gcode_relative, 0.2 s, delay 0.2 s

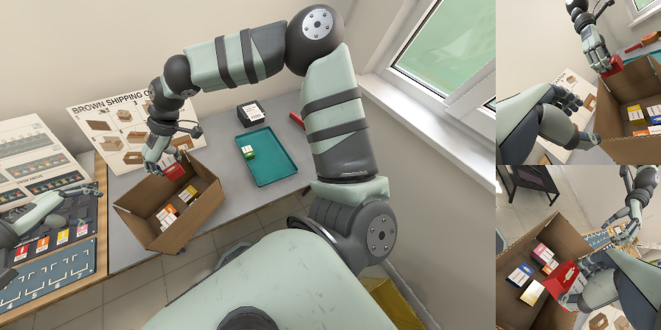R 437 20 258, 1 -8 -100, -18 98 -8, 41, tips 14 14 105, 18 69 105, 3 68 105, -10 67 102. L 415 216 270, 6 -41 -91, -70 63 -34, 48, tips 12 -9 105, 17 -69 105, 4 -69 105, -10 -71 102. Base. Head -32 58. Camera 112 -35 663, 44 -28 -85, -54 -84 0

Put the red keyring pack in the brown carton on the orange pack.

T1 G91 G1 X-4.9 Y27.7 Z-37.6 A1.2 B-0.9 C2.0 S26.6
T2 G91 G1 X0.0 Y0.0 Z0.0 A0.0 B0.0 C0.0 S48.5
